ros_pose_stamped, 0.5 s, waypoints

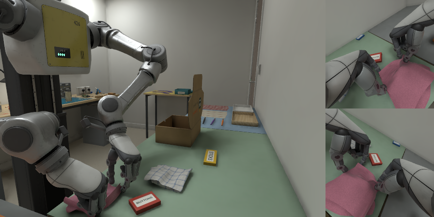R 482 -316 17, -10 19 -98, 98 19 -6, 0, tips 17 44 135, 18 60 137, 7 47 71, -11 45 62. L 485 -215 20, -12 -19 -98, -97 25 7, 25, tips 13 -18 133, 17 -70 135, 7 -47 80, -11 -43 72. Base. Camera 782 -637 344, -35 92 -19, 93 36 0
right_pose: {position: {x: 0.4815, y: -0.3164, z: 0.0174}, orientation: {x: -0.635, y: -0.765, z: -0.042, w: 0.100}}
right_gripper: {position: 0.0000}
right_thumb: {thumb_x: 0.0175, thumb_y: 0.0444, thumb_z: 0.1347}
right_index: {index_x: 0.0177, index_y: 0.0602, index_z: 0.1367}
right_middle: {middle_x: 0.0069, middle_y: 0.0472, middle_z: 0.0710}
right_ring: {ring_x: -0.0106, ring_y: 0.0446, ring_z: 0.0624}
left_pose: {position: {x: 0.4852, y: -0.2145, z: 0.0198}, orientation: {x: 0.610, y: -0.785, z: 0.039, w: 0.104}}
left_gripper: {position: 0.0246}
left_thumb: {thumb_x: 0.0134, thumb_y: -0.0180, thumb_z: 0.1326}
left_index: {index_x: 0.0166, index_y: -0.0704, index_z: 0.1348}
left_middle: {middle_x: 0.0067, middle_y: -0.0472, middle_z: 0.0803}
left_ring: {ring_x: -0.0108, ring_y: -0.0432, ring_z: 0.0716}
base: {forward: 0.0000, left: 0.0000, turn_left: 0.000}

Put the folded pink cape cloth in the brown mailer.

right_pose: {position: {x: 0.4807, y: -0.3163, z: 0.0151}, orientation: {x: -0.634, y: -0.766, z: -0.041, w: 0.100}}
right_thumb: {thumb_x: 0.0241, thumb_y: 0.0893, thumb_z: 0.1069}
right_index: {index_x: 0.0273, index_y: 0.0131, index_z: 0.1064}
right_middle: {middle_x: 0.0069, middle_y: 0.0482, middle_z: 0.0680}
right_ring: {ring_x: -0.0106, ring_y: 0.0470, ring_z: 0.0602}
left_pose: {position: {x: 0.4853, y: -0.2139, z: 0.0260}, orientation: {x: 0.610, y: -0.784, z: 0.039, w: 0.104}}
left_gripper: {position: 0.0278}
left_thumb: {thumb_x: 0.0128, thumb_y: -0.0191, thumb_z: 0.1343}
left_index: {index_x: 0.0157, index_y: -0.0780, index_z: 0.1355}
left_middle: {middle_x: 0.0067, middle_y: -0.0463, middle_z: 0.0804}
left_ring: {ring_x: -0.0108, ring_y: -0.0432, ring_z: 0.0706}
base: {forward: 0.0001, left: -0.0001, turn_left: 0.000}
